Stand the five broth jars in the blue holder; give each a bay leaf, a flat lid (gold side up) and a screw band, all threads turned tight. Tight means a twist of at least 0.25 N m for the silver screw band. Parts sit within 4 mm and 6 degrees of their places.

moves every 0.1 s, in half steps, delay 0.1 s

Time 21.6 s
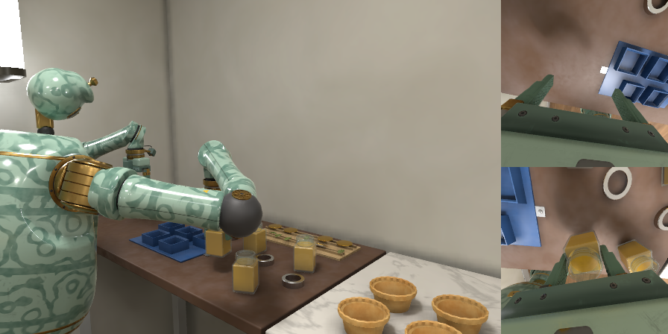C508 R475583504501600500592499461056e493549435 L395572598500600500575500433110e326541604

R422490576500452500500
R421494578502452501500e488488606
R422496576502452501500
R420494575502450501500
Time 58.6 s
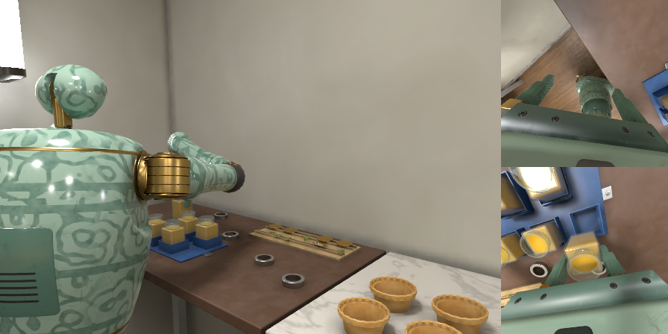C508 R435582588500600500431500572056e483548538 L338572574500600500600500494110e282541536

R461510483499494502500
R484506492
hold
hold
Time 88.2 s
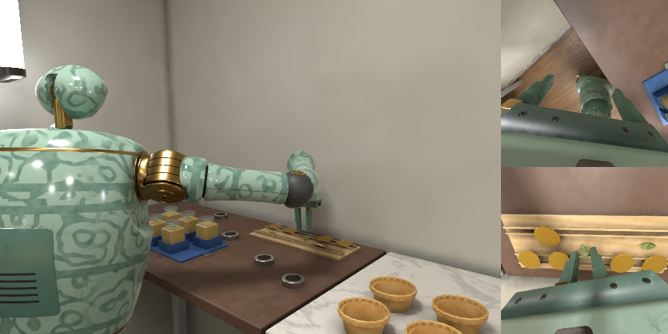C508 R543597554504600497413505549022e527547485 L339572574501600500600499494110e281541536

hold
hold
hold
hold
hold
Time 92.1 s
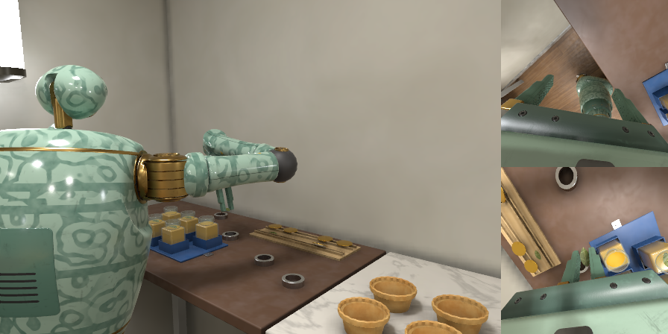C508 R477577550517597484417506444017e519535506 L338572574500600500600500494110e282541536

R429508493489468503500e467476545
R462520497494482501500e479494527
R485518498e491502511
hold
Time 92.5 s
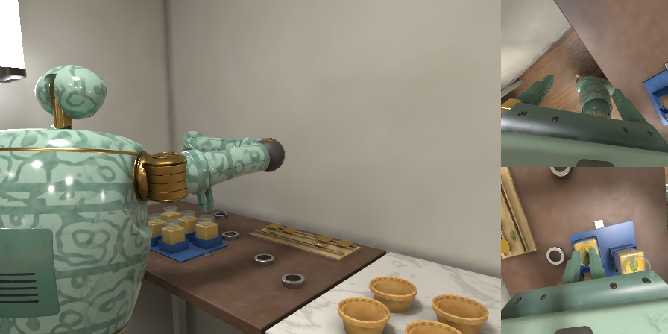C508 R465579549520596481430500428017e512529517 L338572574500600500600499494110e282541536

hold
hold
R500504500501500503500
R499510502
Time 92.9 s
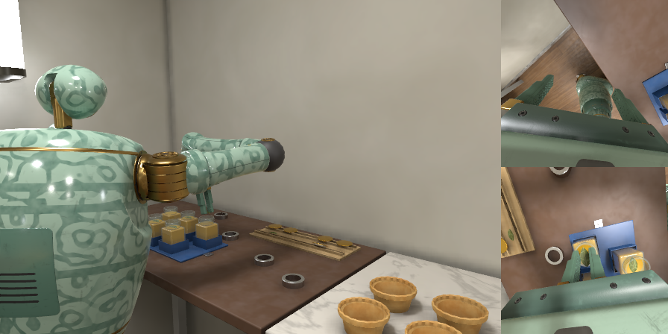C508 R464579549519596481430500428017e512529517 L338572574501600500600499494110e282541536

R500512500
R500512500500500500507
hold
hold
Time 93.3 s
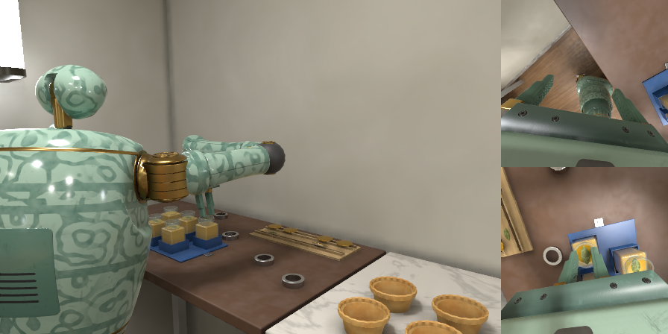C508 R464582550518597482430500428024e512531517 L338572574501600500600499494110e282541536

hold
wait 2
R506484501500504500500
R517472506503512499500
R547480522510532499500
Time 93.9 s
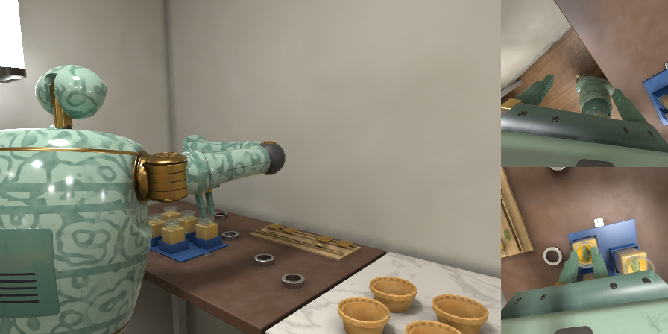C508 R465581550518597481430499429024e512531516 L338572574501600500600499494110e282541536

R578498537517552499500
R593514544519562500500
R595528545519564500476
R595536547518566502500
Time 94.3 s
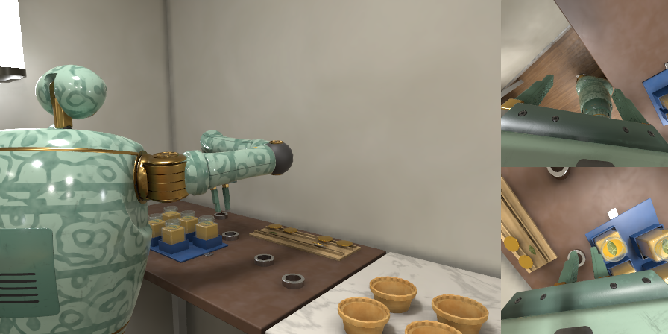C508 R479579556513598486410505456024e518531509 L338572574501600500600499494110e282541536

R595538545518566502500
R595538545517566503500
R595540545514566504500
R592544545514564504500
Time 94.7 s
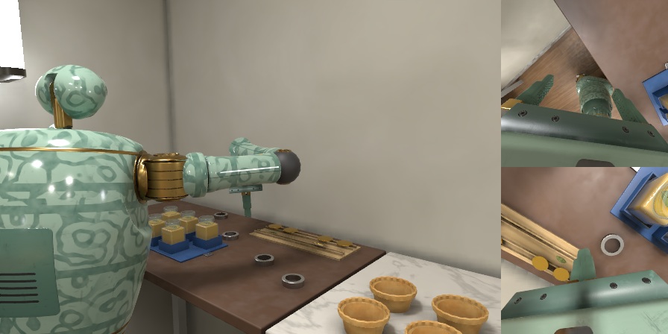C508 R499587566506600493400506504000e521536503 L338572574501600500600499494110e281541536

R584544543511558505500
R561540531510542504500
R536532518506524501500
R515518507504510500500
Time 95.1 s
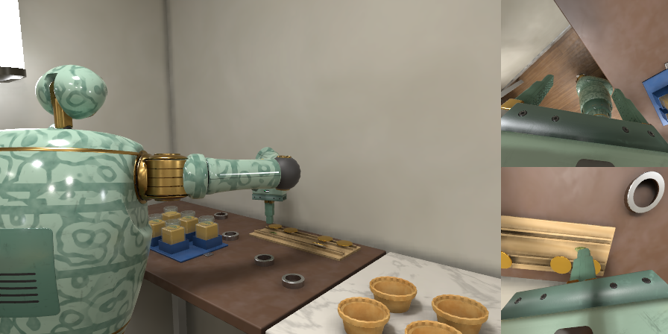C508 R517597574500600498410501544000e521540503 L338572574501600500600499494110e281541536

hold
hold
hold
R497510501500502500500
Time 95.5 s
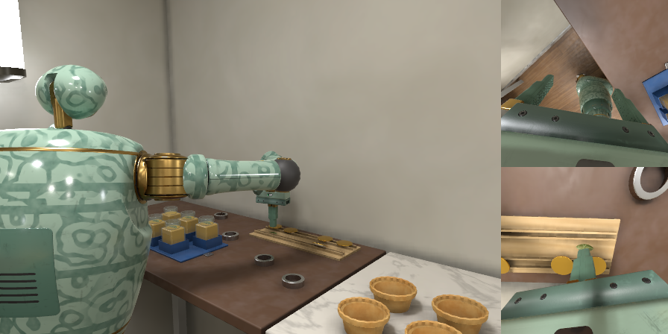C508 R518599575500600500412500548000e521541503 L338572574501600500600499494110e282541536

R497522501
R498528499
R500524500
R502514501
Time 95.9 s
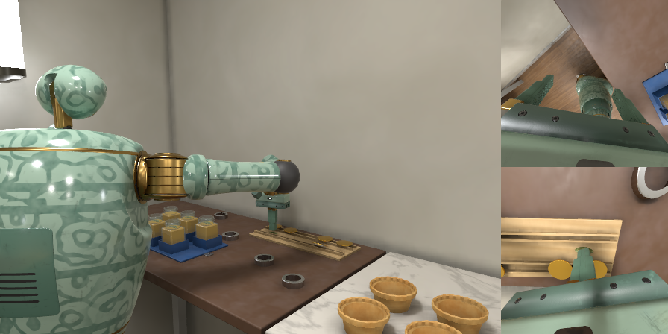C508 R518603575500600500413500549000e521543503 L338572574501600500600499494110e282541536

R502504504500506500500
R502500504500532500500e499492506
R502500501500564500500
R500500500500590500500
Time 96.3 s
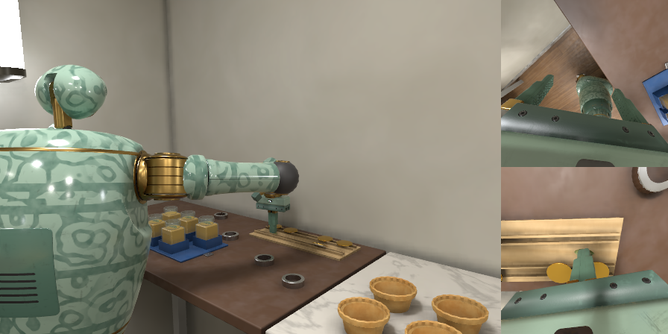C508 R518605576500600500418500557000e520543504 L338572574501600500600499494110e282541536

R499500497500602500500
R499500497500606500500
R500500500500610500500
R500500500500610500500e499488506
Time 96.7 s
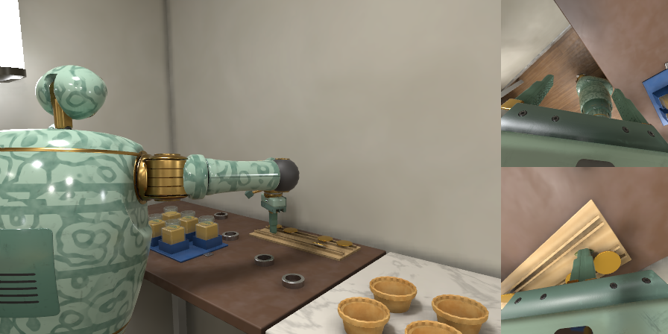C508 R518605576500600500474500597000e520541504 L338572574501600500600499494110e281541536

R501500498498610499500
R501500498500608500500
R500500500500608500500
R500500500500608500500
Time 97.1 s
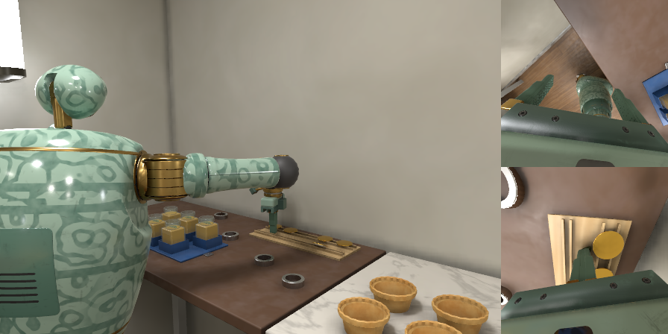C508 R519605576500600500552500585000e520539504 L338572574501600500600499494110e282541536

R498500499500608500500
R498500499500608500500e499486502
R500500500500608500500
R501500498500608500500
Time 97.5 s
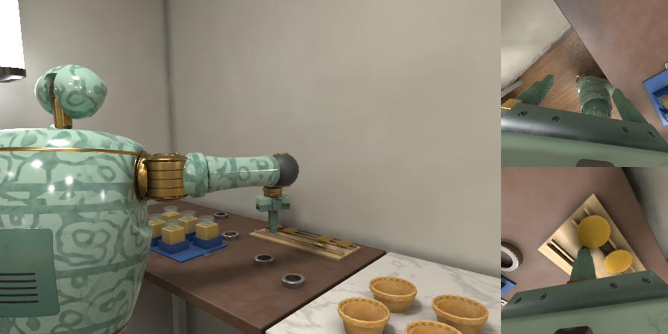C508 R518605576500600500597500523000e520538505 L338572574501600500600499494110e282541536

R501500498500606500500
R501500498500596500500
R500498500500582500500
R500488500500548500500
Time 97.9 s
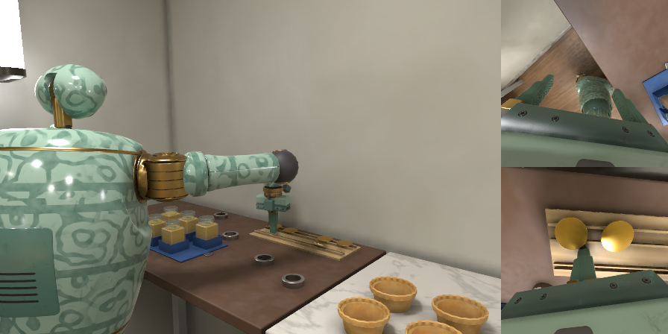C508 R519605576500600500586500448000e520536505 L338572574501600500600499494110e282541536

R500478500500516500525
R498472499500502500500
R498474499
R501482498
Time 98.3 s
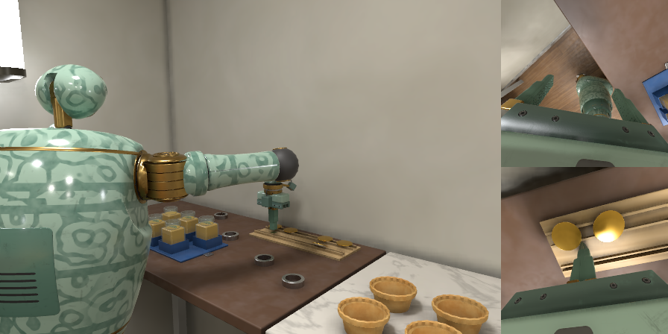C508 R518601576500600500573500431000e520534505 L338572574501600500600499494110e282541536

hold
hold
hold
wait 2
R497512498502502501500
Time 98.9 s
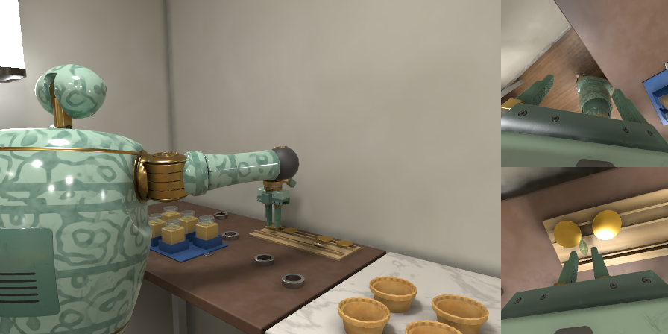C508 R519599576500600500573500431025e520534505 L338572574501600500600499494110e282541536

R494524499502506501500
R497528498
R498526499e498500503
R498516499e499498502
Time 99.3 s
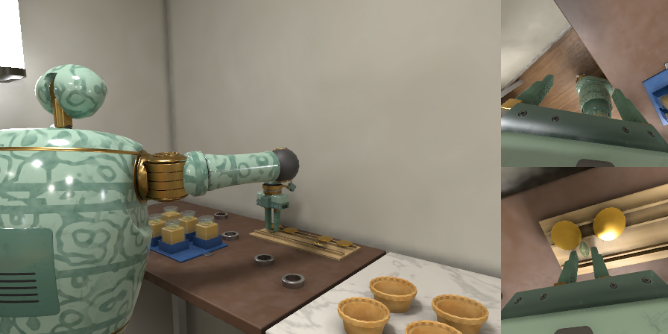C508 R518603576499600500571501429025e520535505 L338572574501600500600499494110e282541536

R498504499
hold
R501500498500500500492
hold
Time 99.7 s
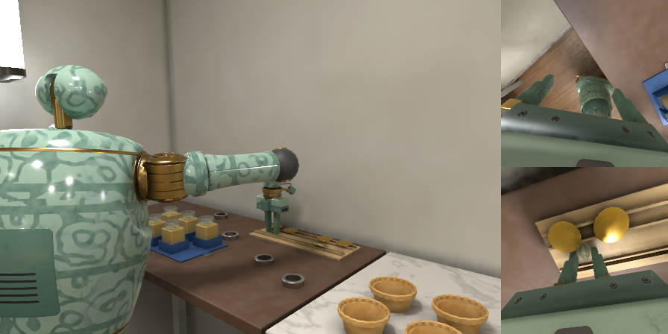C508 R518605576500600500571500429025e520535505 L338572574501600500600499494110e282541536

R498500499
hold
hold
hold
R498484499
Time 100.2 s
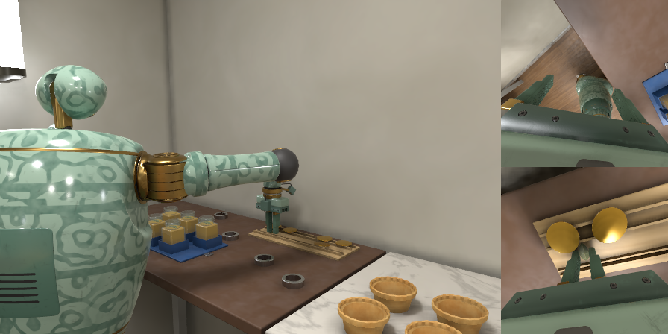C508 R518605576500600500571500429018e520535505 L338572574501600500600499494110e282541536

R496466500500498500500
R476446501500488500500
R448436503500474500500
R420440507500460500500
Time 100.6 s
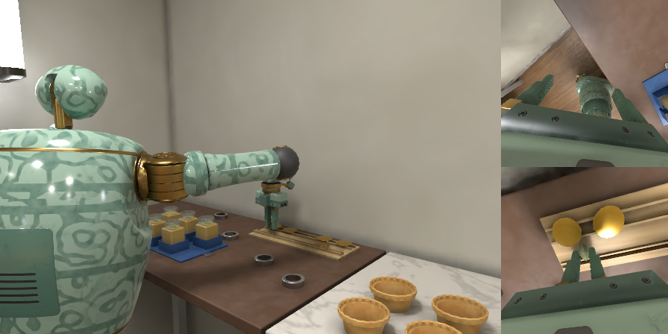C508 R516599576500600500573500432018e520533504 L338572574500600500600500494110e282541536

R403454508500452500500
R395468510500446500500
R394476507500446500500
R391480508500444500500
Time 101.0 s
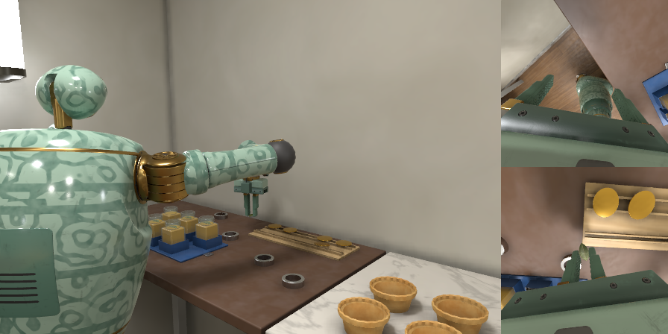C508 R497589578500600501592500460018e518529509 L338572574500600500600500494110e282541536

R391480508500446500500
R393480509499446502500
R390478510499446502500e452482550
R393480509500446500500
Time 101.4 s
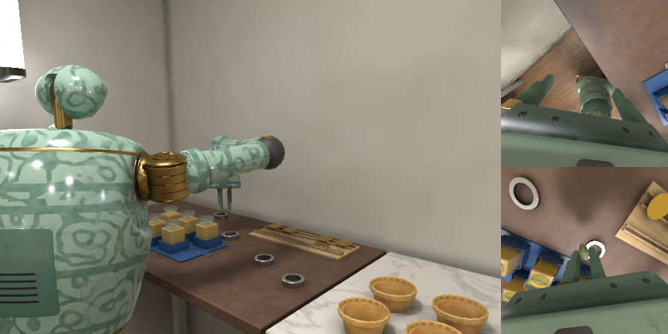C508 R474585580500600501600500500018e511527518 L338572574500600500600500494110e282541536

R393480509500446500500
R391480508500444500500
R391480508500446500500
R394484507500448500500
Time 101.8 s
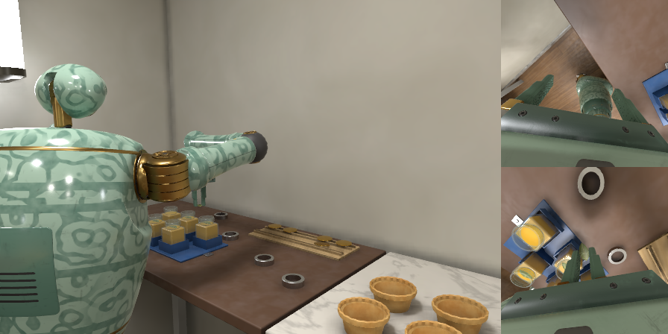C508 R450580582500600500592500540018e499524529 L338572574500600500600500494110e282541536

R400490509499450502500
R426502506501462503500
R456510503502478501500
R481508500502490501500
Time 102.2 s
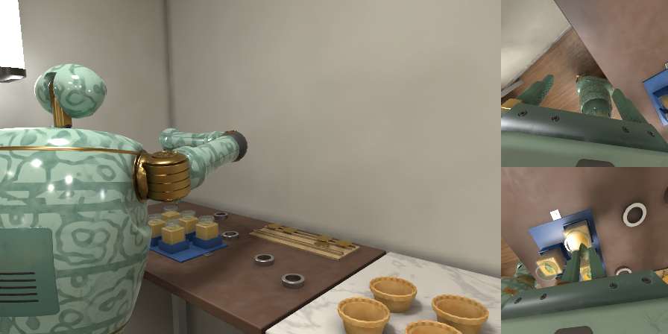C508 R430579584500600500572500569018e485525537 L338572574501600500600499494110e282541536

hold
hold
hold
hold
R500504500
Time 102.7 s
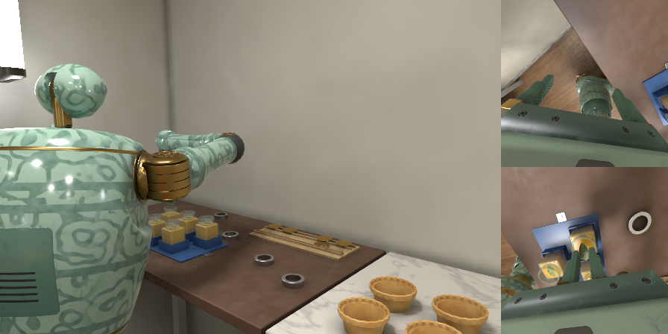C508 R428580585499600500569500572018e484526538 L338572574501600500600499494110e282541536

R500510500
R500512500
R498510499498500499507
hold
